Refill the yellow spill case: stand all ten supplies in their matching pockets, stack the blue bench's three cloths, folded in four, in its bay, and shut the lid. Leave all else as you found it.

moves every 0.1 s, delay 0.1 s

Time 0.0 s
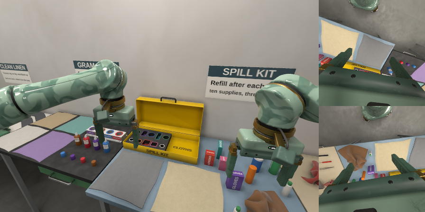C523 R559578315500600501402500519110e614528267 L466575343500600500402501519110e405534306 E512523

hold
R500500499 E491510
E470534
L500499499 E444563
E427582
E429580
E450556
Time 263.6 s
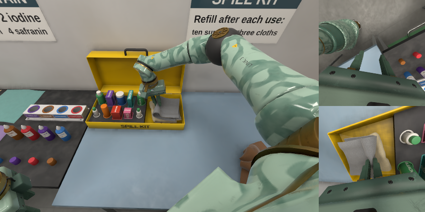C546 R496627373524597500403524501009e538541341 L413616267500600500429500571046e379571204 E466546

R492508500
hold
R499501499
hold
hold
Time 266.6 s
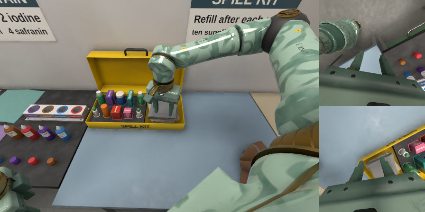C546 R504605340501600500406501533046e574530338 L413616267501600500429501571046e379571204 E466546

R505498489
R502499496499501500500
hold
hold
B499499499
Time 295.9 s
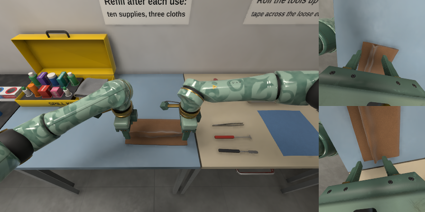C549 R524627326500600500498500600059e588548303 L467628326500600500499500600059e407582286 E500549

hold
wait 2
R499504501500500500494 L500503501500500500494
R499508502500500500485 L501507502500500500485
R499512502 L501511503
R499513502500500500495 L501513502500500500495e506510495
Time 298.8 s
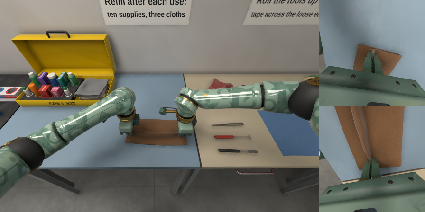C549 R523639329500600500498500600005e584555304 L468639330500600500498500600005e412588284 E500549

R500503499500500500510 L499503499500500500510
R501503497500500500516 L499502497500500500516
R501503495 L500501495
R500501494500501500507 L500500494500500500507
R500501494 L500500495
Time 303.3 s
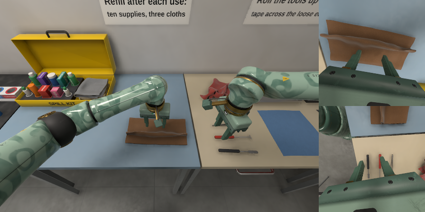C549 R555612317500600500481500598046e616535285 L495632334500600499400500504061e434578296 E500549

L502511500
hold
hold
hold
L500503500
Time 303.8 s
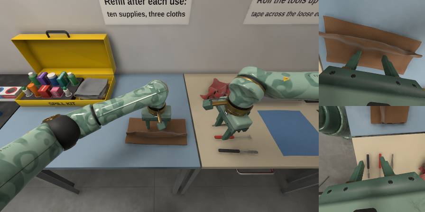C549 R555612317500600500481500598046e616535285 L496635334500600500400500501061e435579296 E500549

L501506501
L501508500
L500508500
L500508501
L500507501500500500497
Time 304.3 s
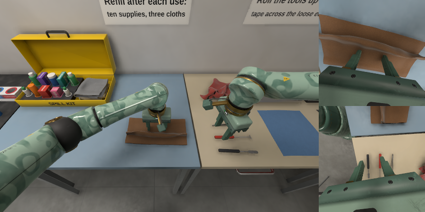C549 R555612317500600500481500598046e616535285 L496639335500600500400500501061e436581295 E500549

L500505500500500500496
hold
L499504500500500500503
hold
hold
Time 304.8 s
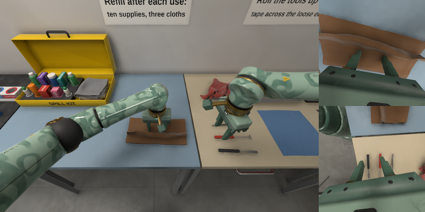C549 R555612317500600500481500598046e616536285 L496640335500600500400500501059e436581295 E500549

hold
hold
L499503499500500500494
hold
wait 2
L499504500500500501494
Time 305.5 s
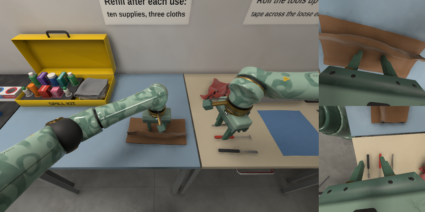C549 R555612317500600500481500598046e616535285 L496640335500600500400500501054e436581295 E500549

hold
hold
hold
L499503499500500500493
hold
hold
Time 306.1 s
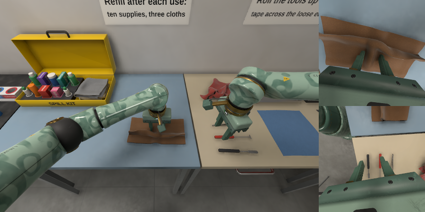C549 R555612317500600500481500598046e616535285 L496640335500600500400500502041e436581295 E500549

hold
L499503499499499500494
hold
L499504499500500500500
hold
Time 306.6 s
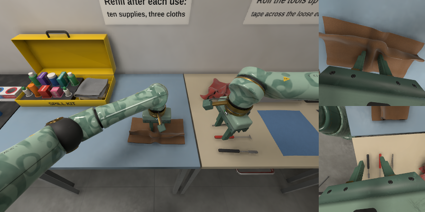C549 R555612317500600500481500598046e616535285 L496640335500600500400500501036e436581295 E500549

L499503499500500500494
hold
hold
hold
L499503499500500501493
hold
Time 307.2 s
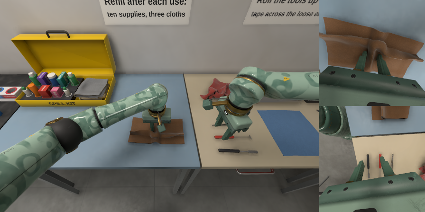C549 R555612317500600500481500598046e616535285 L496640335500600500400500501024e436581295 E500549

hold
hold
L499504499499500500494
hold
hold
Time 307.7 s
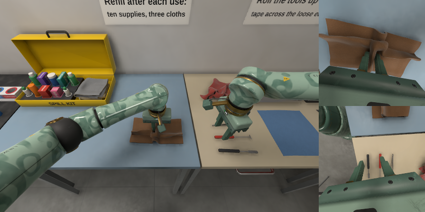C549 R555612317500600500481500598046e616535285 L496640335500600500400500501018e436581295 E500549

L499504500500500500500
L499504499500500500493
hold
L499504499
hold
L499504499500500500494
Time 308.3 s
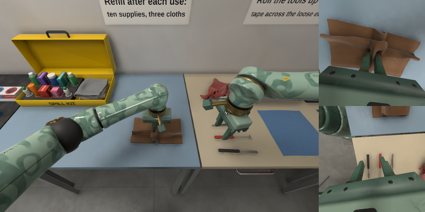C549 R555612317500600500481500598046e616535285 L496640335500600500400500501013e436581295 E500549

hold
hold
hold
L499504499499500500495
hold
hold
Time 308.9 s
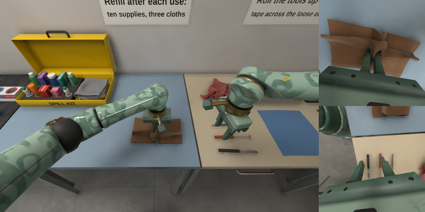C549 R555612317500600500481500598046e616535285 L496640335500600500400500501010e436581295 E500549

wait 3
L499496499e499502499
L499487499
L499478499
L500471499
L500468499
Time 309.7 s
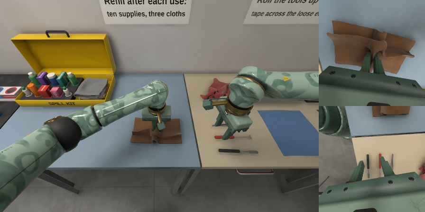C549 R555612317500600500481500598046e616535285 L496633335500600500400500501010e435578296 E500549

L500468500
L499468500
L499468500
L498468501500500500500
L498468501
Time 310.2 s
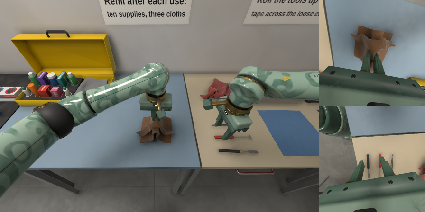C549 R555612317500600500481500598046e616535285 L496616335500600500400500501010e432569301 E500549

L497470502
L496473503e498483506
L496477503e498487504
L497482502500499500500
L498490501
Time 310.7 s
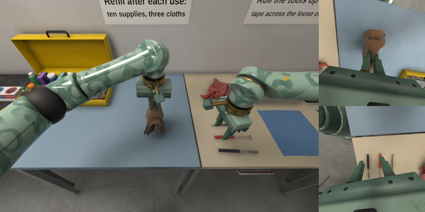C549 R555612317500600500481500598046e616535285 L494602336500600500400500501010e431560304 E500549

hold
hold
hold
hold
hold
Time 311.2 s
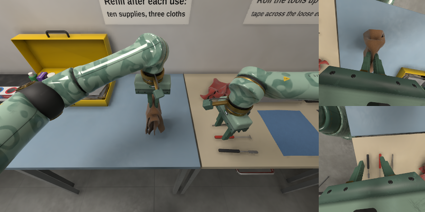C549 R555612317500600500481500598046e616535285 L494601337500600500400500500010e430559304 E500549

hold
hold
hold
hold
hold
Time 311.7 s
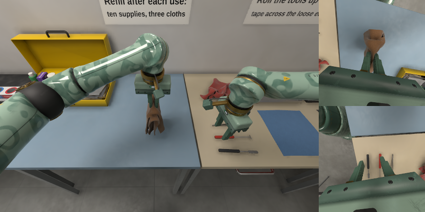C549 R555612317500600500481500598046e616535285 L494601337500600500400500500010e430559304 E500549

hold
hold
hold
hold
hold
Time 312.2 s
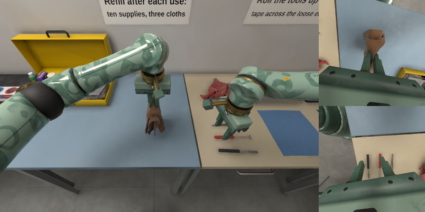C549 R555612317500600500481500598046e616535285 L494601337500600500400500500010e430559304 E500549

hold
hold
hold
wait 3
L494499504
L487498508
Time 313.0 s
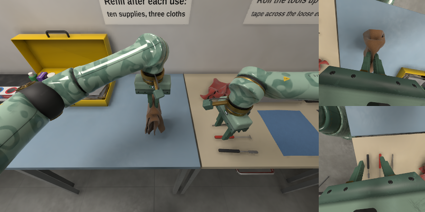C549 R555612317500600500481500598046e616535285 L493601337500600500400500500010e430559304 E500549

L480498513
L475498516
L471498519
L468497521e486501497
L467497522500499500500e488502497
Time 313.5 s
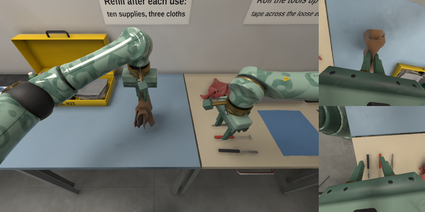C549 R555612317500600500481500598046e616535285 L479600346500600500400500500010e423559303 E500549

L467498522
L468497521
L471497520
L475497517
L478498515
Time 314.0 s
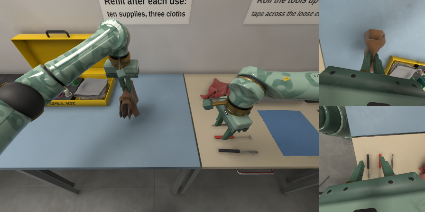C549 R555612317500600500481500598046e616535285 L462599358500600499400500499010e419558302 E500549

L481498512
L486499509
L492499505
L497499501500499500500
hold
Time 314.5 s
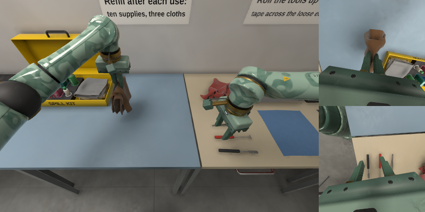C549 R555612317500600500481500598046e616535285 L457599361500600500400500499010e418557302 E500549

hold
hold
hold
hold
hold
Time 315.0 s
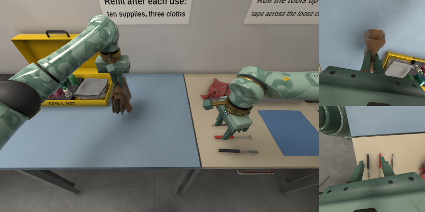C549 R555612317500600500481500598046e616535285 L457599361500600500400500498010e418557302 E500549

hold
hold
hold
hold
hold
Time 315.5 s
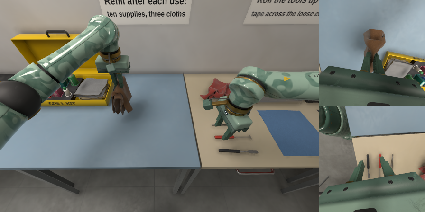C549 R555612317500600500481500598046e616535285 L457599361500600499400500498010e418557302 E500549

L500499500
hold
hold
hold
hold
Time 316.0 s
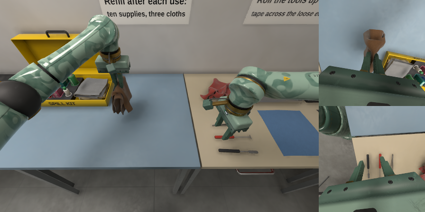C549 R555612317500600500481500598046e616535285 L457599361500600499400500498010e418557302 E500549

hold
hold
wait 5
B502502498
B505507494
B510512489
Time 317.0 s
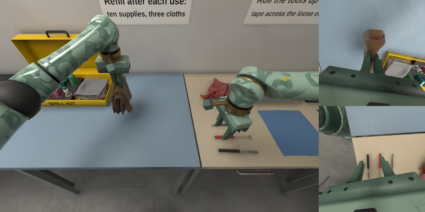C549 R555612317500600500481500598046e615535285 L457598361500600500400500498010e417557303 E500549

B514517485
B518522482
L500500500 B521526478
B523528476
B524530475
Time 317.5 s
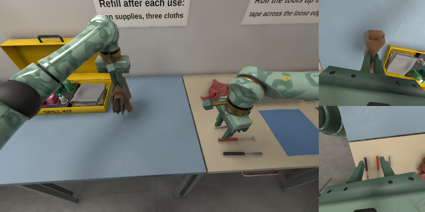C549 R555612317500600500481500598046e615535285 L457599361500600500400500498010e417557304 E500549

B525530475
B524529475
B522527477
B520524480
B516520483
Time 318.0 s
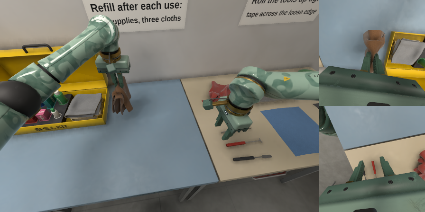C549 R555612317500600500481500598046e616535285 L457599361500600499400500498010e417557303 E500549

B512515487
B507510492
L501498498501501500500
hold
hold
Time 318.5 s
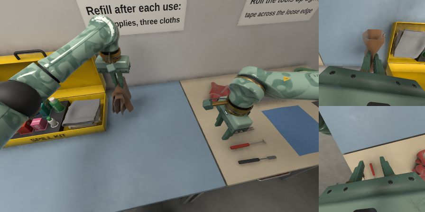C549 R555612317500600500481500598046e616535285 L457599361500600500400500498010e418557302 E500549

hold
hold
hold
hold
hold
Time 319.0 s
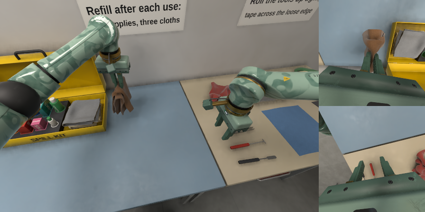C549 R555612317500600500481500598046e616535285 L457599361500600500400500498010e417557302 E500549

hold
hold
hold
hold
hold
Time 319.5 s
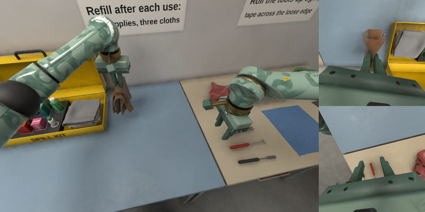C549 R555612317500600500481500598046e616535285 L457599361500600500400500498010e417557302 E500549

hold
hold
hold
E509498
E533492
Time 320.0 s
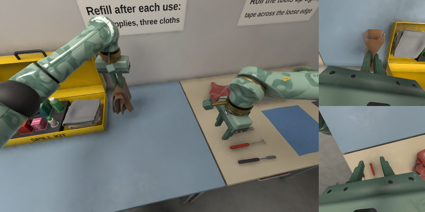C549 R555612317500600500481500598046e616535285 L457599361500600500400500498010e417557302 E500549

E563486
E586481
E590480
E571484
hold
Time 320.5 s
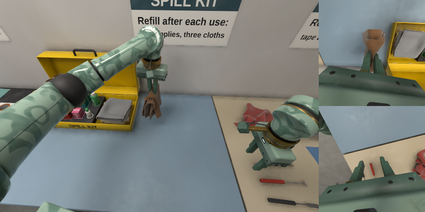C544 R581613292500600500516500599046e628537241 L505600367500600500405500533010e447559325 E520544

hold
hold
hold
hold
hold
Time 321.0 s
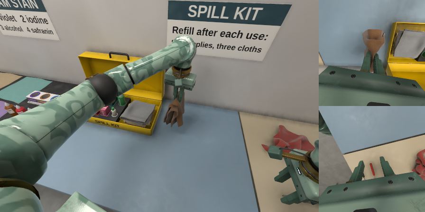C543 R587614283500600500526500597046e628537227 L518601365500600500409500542010e457559329 E526543

hold
L493504502500497500500
L487508505500494500500
L482512508500493500500
L480512509500492500500
